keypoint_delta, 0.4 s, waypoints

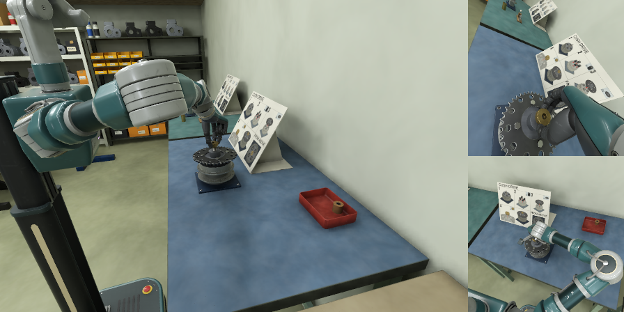R -86 318 830, 1 100 1, 39 -1 92, 29, tips 15 26 124, 24 69 125, 6 70 124, -10 42 56, -22 42 51. Base. Camera 480, -1 41 91, 100 3 0

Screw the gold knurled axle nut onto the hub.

R502501499506500514495501486t501515496i499491498m500494498r499500501l501499501 B500500500
